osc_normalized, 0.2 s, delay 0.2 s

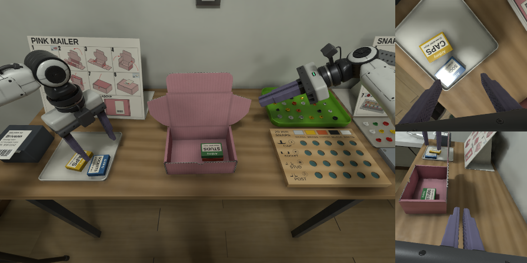R 627 -215 955, 11 81 -58, 99 -14 -1, 8. L 491 302 890, 0 0 -100, 83 -56 0, 84. Base. Head 0 49. Camera 148 0 1349, 66 0 -75, 0 -100 0

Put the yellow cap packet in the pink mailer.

[0.000, 0.000, 0.000, 0.000, 0.000, 0.000, 0.86, -0.002, 0.192, -0.041, 0.008, 0.001, 0.182, -0.31, 0.000, 0.000, 0.000, 0.000, 0.000]
